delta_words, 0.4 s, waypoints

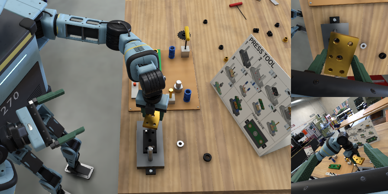R -222 647 411, 83 9 55, 50 33 -80, 110. L 4 931 568, 1 100 0, 97 -1 -26, 56. Base. Camera 1102, -2 82 57, 100 3 0

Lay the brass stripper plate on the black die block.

R right 0 L left 14 down 67 near 39 ccw 14 close 10 B500500500
